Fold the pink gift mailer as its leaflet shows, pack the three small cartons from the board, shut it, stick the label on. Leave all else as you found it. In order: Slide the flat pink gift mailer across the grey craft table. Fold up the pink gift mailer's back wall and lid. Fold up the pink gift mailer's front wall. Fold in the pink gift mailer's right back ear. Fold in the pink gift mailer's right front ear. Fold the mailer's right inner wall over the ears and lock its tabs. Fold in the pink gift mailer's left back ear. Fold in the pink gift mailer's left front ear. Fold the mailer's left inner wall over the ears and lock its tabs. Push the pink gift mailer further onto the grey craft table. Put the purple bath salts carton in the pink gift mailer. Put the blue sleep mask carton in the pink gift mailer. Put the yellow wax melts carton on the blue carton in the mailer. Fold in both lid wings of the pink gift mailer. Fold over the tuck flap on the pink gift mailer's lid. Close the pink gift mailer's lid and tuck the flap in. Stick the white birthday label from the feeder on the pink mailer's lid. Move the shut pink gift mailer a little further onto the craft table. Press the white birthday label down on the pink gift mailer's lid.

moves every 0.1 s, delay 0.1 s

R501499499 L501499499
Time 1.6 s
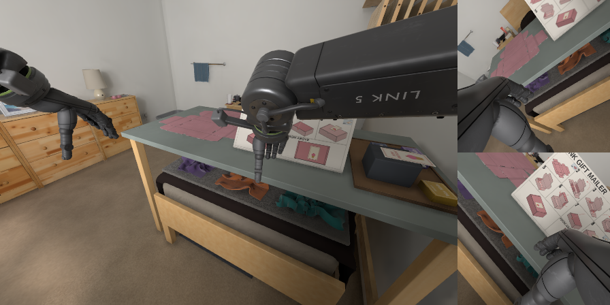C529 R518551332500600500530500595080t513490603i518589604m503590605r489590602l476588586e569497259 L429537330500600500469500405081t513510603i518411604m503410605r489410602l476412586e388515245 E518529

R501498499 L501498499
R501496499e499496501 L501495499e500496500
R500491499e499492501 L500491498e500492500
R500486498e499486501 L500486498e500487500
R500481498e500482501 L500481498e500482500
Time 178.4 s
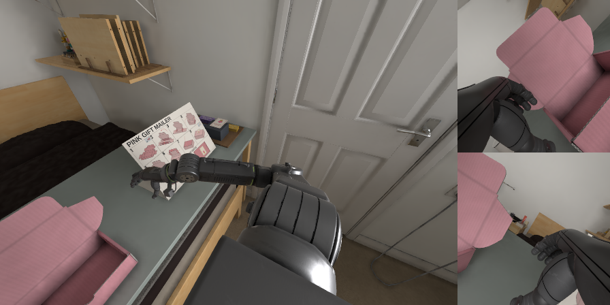C540 R429616343453588490415458532065t513501604i518579605m503578605r490579602l477579590e543599336 L397625243466588532564547439055t513494605i518427605m504427605r490426602l477425592e452617146 E438540

R528464552490517493500 L501500498
R527463551490518493500
R525461551489519493500
R524460550489520493500
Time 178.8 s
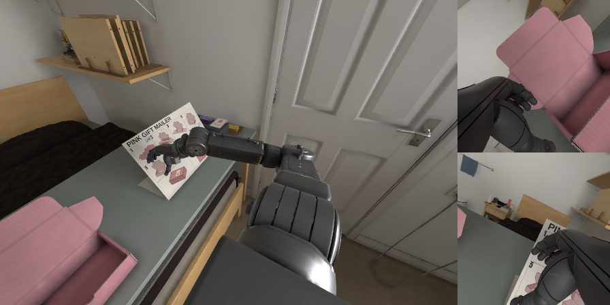C540 R438604360458590488420470552065t513501604i518579605m503578605r490579602l477579590e548586342 L397625243466588532564547439055t513494605i518427605m504427605r490426602l477425592e452617146 E438540

R522459549489521494500
R521458548490521495500
R520457546491522496500
R520456545491522496500e497460511
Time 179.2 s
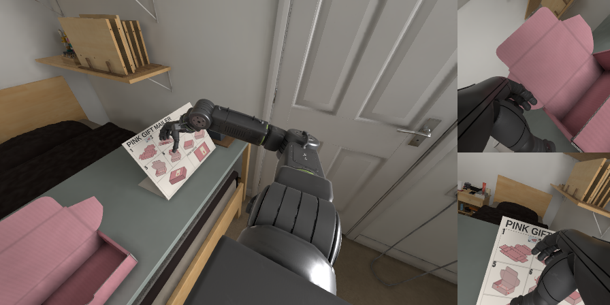C540 R445591377461591485433483572065t513501604i518579605m503578605r490579602l477579590e549575346 L397625243466588532564547439055t513494605i518427605m504427605r490426602l477425592e452617146 E438540

R519454544491523497500e493459511
R518455541493522497500e489472509
R513467529495516498500e489486506
R508481515e493496503
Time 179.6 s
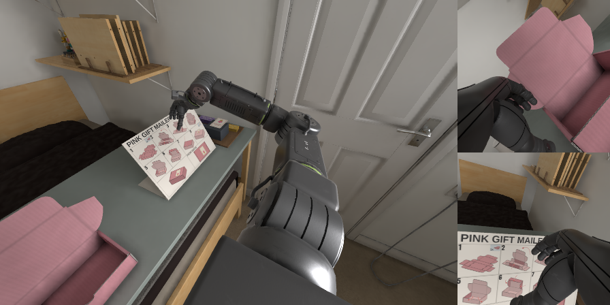C540 R451577391460591486452493588065t513501604i518579605m503578605r490579602l477579590e547564349 L397625243466588532564547439055t513494605i518427605m504427605r490426602l477425592e452617146 E438540

R503493504
hold
hold
hold
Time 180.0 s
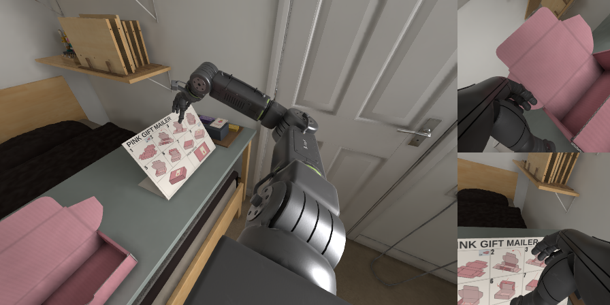C540 R452574394461591487457494590065t513501604i518579605m503578605r490579602l477579590e545563350 L397625242466588532564547439055t513494605i518427605m504427605r490426602l477425592e452617146 E438540

hold
R500499498
R500499497 L499500498
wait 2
R500499498 L500500498
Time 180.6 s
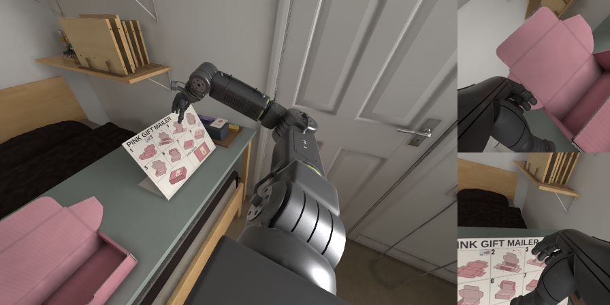C540 R452574393461591487457494590065t513501604i518579605m503578605r490579602l477579590e545563350 L396625242466588532564547439055t513494605i518427605m504427605r490426602l477425592e452617146 E438540

hold
hold
hold
E508502
E531509
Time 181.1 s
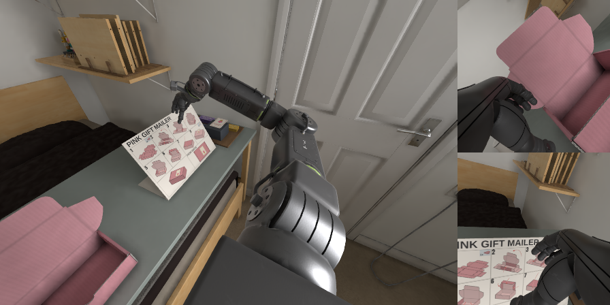C540 R452574393461591487457494590065t513501604i518579605m503578605r490579602l477579590e545563350 L396625242466588532564547439055t513494605i518427605m504427605r490426602l477425592e452617146 E438540

E558517
E575522
E569521
E545514
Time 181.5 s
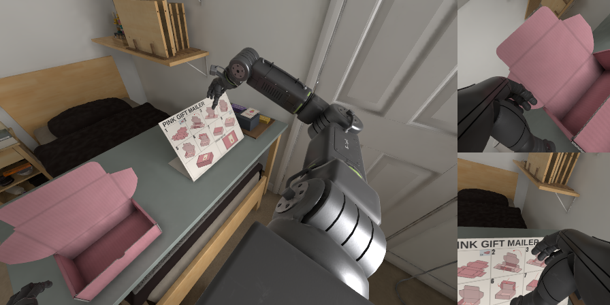C544 R491573401459591496478494597065t513501604i518579605m503578605r490579602l477579590e571561337 L402623267474588539549547426055t513494605i518427605m504427605r490426602l477425592e434616160 E451544

hold
hold
hold
hold
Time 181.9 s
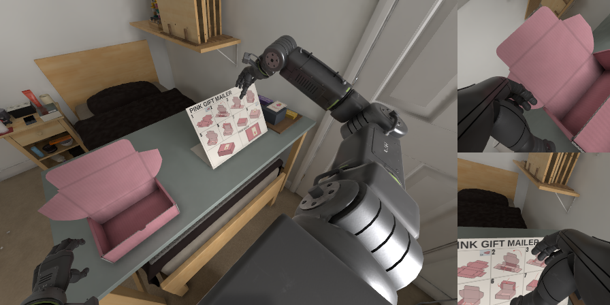C546 R510572401458591501490494599065t513501604i518579605m503578605r490579602l477579590e583561329 L407623278479588542540547421055t513494605i518427605m504427605r490426602l477425592e426615168 E458546

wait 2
B500499501
B499496503
B497490507
B495483512
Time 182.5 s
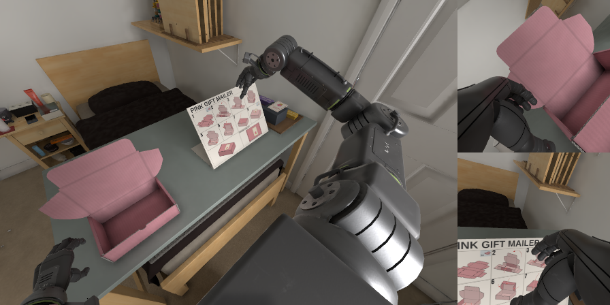C546 R510572401459591501490494599065t513501604i518579605m503578605r490579602l477579590e583561329 L407623278479588542540547421055t513494605i518427605m504427605r490426602l477425592e426615168 E458546

B493477517
B492471521
B490465525
B489460529
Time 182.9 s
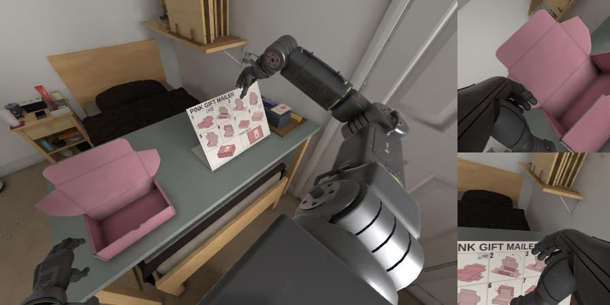C546 R510572401459591501490494599065t513501604i518579605m503578605r490579602l477579590e583561328 L407623278479588542540547421055t513494605i518427605m504427605r490426602l477425592e424615168 E458546

B488455533
B487450536
B485446539
B485443542
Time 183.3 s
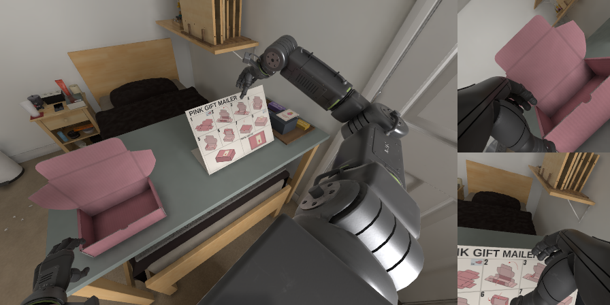C546 R510572401459591501490494599065t513501604i518579605m503578605r490579602l477579590e583561329 L407623278479588542540547421055t513494605i518427605m504427605r490426602l477425592e426615168 E458546

B484440545
B484437546
B483435547
B483434548
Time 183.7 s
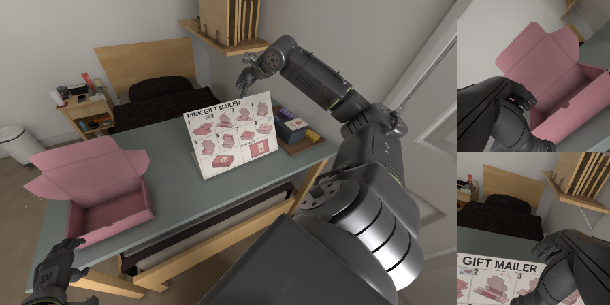C546 R510572401459591501490494599065t513501604i518579605m503578605r490579602l477579590e582561327 L407623278479588542540547421055t513494605i518427605m504427605r490426602l477425592e422615169 E458546

B483433549
B483433548
B483434548
B483436547
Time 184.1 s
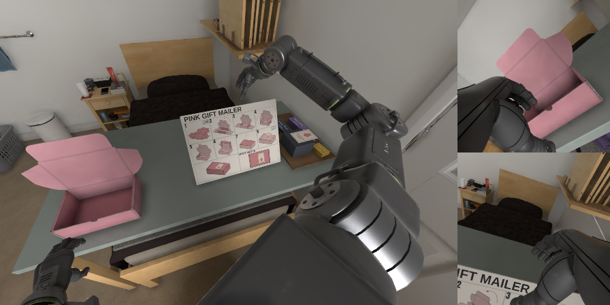C546 R510572401458591501490494599065t513501604i518579605m503578605r490579602l477579590e582561329 L407623278479588542540547421055t513494605i518427605m504427605r490426602l477425592e426615168 E458546

B484437546
B484440544
B485443542
B486447539
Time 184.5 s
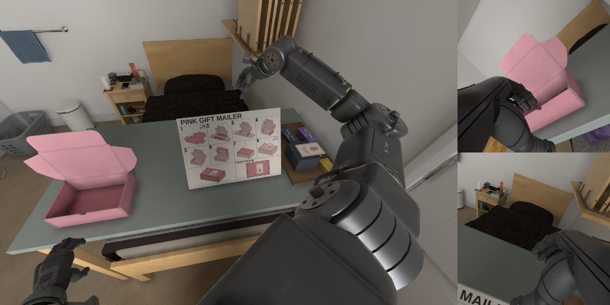C546 R510572401458591501490494599065t513501604i518579605m503578605r490579602l477579590e582561329 L406623278479588542540547421055t513494605i518427605m504427605r490426602l477425592e425615168 E458546

R499498498 B487451536
B488455532
B489460529
B490466525
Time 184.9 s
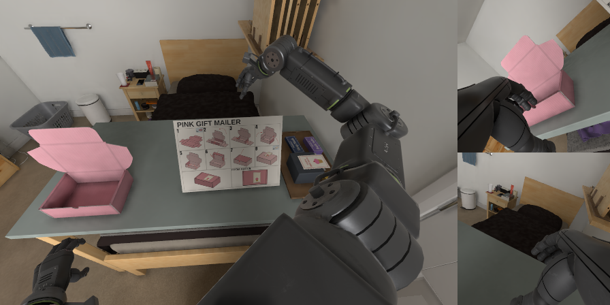C546 R510572401458591501490494599065t513501604i518579605m503578605r490579602l477579590e581561327 L406623278479588542540547421055t513494605i518427605m504427605r490426602l477425592e423615168 E458546

B492472521
B493478516
B495484512
B497490507
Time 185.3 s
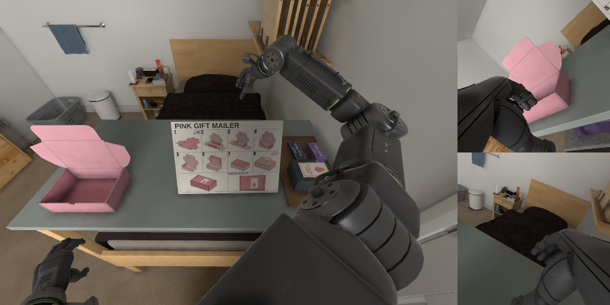C546 R510572401458591501490494599065t513501604i518579605m503578605r490579602l477579590e582561329 L406623278479588542540547421055t513494605i518427605m504427605r490426602l477425592e425615168 E458546

hold
hold
hold
hold
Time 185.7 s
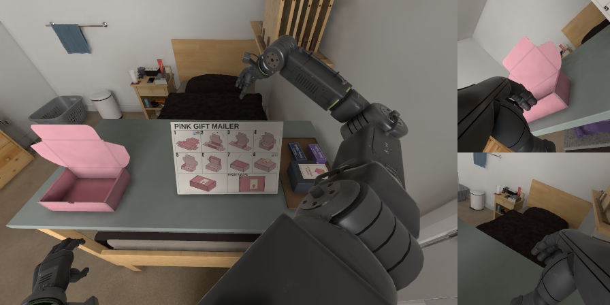C546 R510572401459591501490494599065t513501604i518579605m503578605r490579602l477579590e583561329 L407623278479588542540547421055t513494605i518427605m504427605r490426602l477425592e426615168 E458546

hold
R503500499500501500500
R510506501498507498500
R519512502496514495500
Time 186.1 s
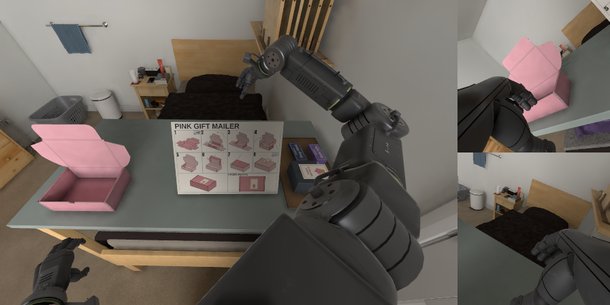C546 R511573402459591501492495600065t513501604i518579605m503578605r490579602l477579590e583560329 L407623278479588542540547421055t513494605i518427605m504427605r490426602l477425592e426615168 E458546

R528518504494519493500
R535521504493521493500e509481494
R539523504493522493500e511472492
R543524504493523493500e511464491
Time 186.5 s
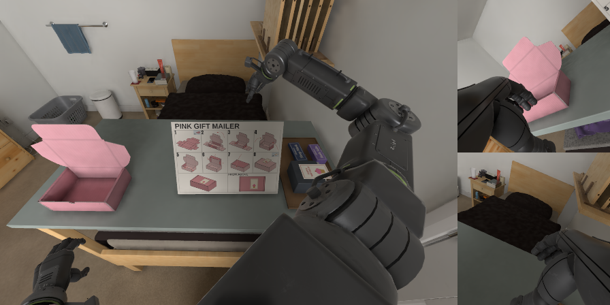C546 R520579403465594502511501599065t513501604i518579605m503578605r490579602l477579590e585557328 L407623278479588542540547421055t513494605i518427605m504427605r490426602l477425592e426615168 E458546

R546526503493523494500e509462491
R548527503494523494500e506466492
R552528502494523494500
R555529501494523494500
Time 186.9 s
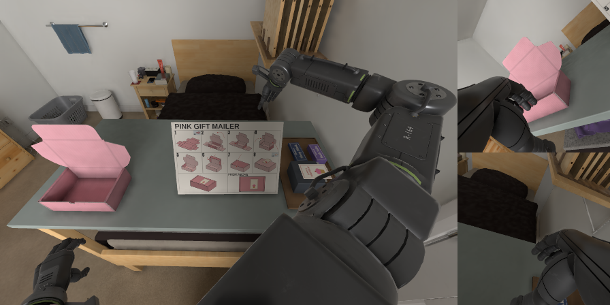C546 R535588405472596503536507593065t513501604i518579605m503578605r490579602l477579590e589546325 L407623278479588542540547421055t513494605i518427605m504427605r490426602l477425592e426615168 E458546

R557529500495524494500
R558530499495524494500
R558531498496524494500
R559531497496524495500
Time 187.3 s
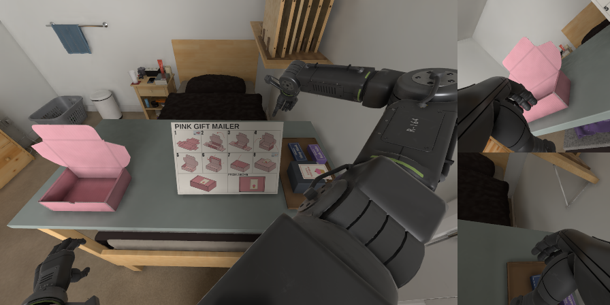C546 R556600406480598504563510577065t513501604i518579605m503578605r490579602l477579590e589539322 L407623278479588542540547421055t513494605i518427605m504427605r490426602l477425592e426615168 E458546

R560531496496524495500
R560531495496524494500
R559531494496523494500
R558531493497523494500
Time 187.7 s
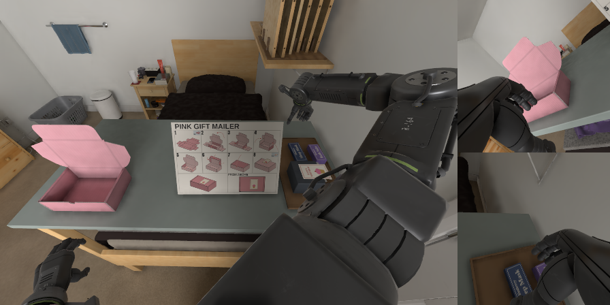C546 R575610405486599504581509557065t513501604i518579605m503578605r490579602l477579590e589540323 L407623278479588542540547421055t513494605i518427605m504427605r490426602l477425592e426615168 E458546

R556531491497524494500
R554530490497524494500
R553529489497524494500
R550529488497524494500
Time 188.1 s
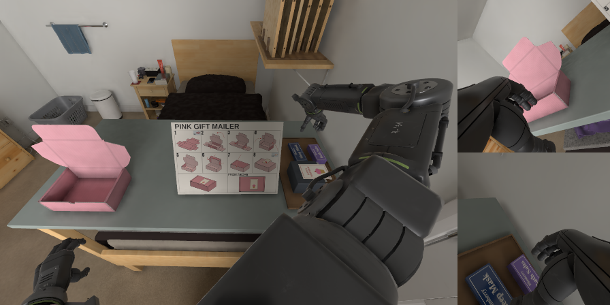C546 R592619403492600503593506536065t513501604i518579605m503578605r490579602l477579590e589544324 L407623278479588542540547421055t513494605i518427605m504427605r490426602l477425592e426615168 E458546

R548528487497524494500
R543526487497523495500
R530518490497516496500
R516510493
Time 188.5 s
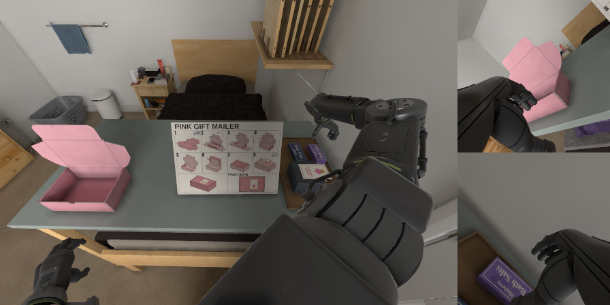C546 R609629399499600501600501509065t513501604i518579605m503578605r490579602l477579590e587557325 L407623278479588542540547421055t513494605i518427605m504427605r490426602l477425592e426615168 E458546

hold
hold
hold
hold
R499514499
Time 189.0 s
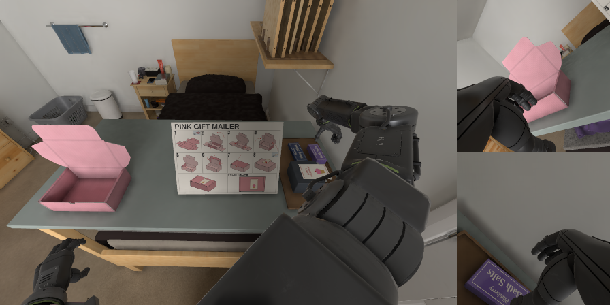C546 R610630399500600500600500506065t513501604i518579605m503578605r490579602l477579590e587559326 L407623278479588542540547421055t513494605i518427605m504427605r490426602l477425592e426615168 E458546

R498529500
R497542500
R497544500
R497541499
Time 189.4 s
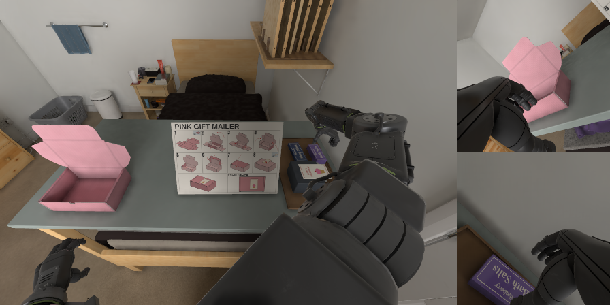C546 R610637399500600499600500506065t513501604i518579605m503578605r490579602l477579590e585565327 L407623278479588542540547421055t513494605i518427605m504427605r490426602l477425592e426615168 E458546

R498535499
R499527499
R499521499
R499513499
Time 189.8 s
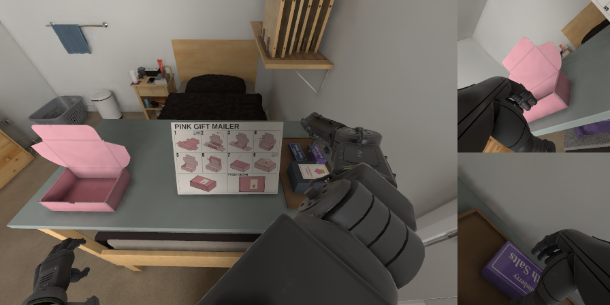C546 R609650399500600499600500506065t513501604i518579605m503578605r490579602l477579590e579576328 L407623278479588542540547421055t513494605i518427605m504427605r490426602l477425592e426615168 E458546

hold
hold
hold
hold
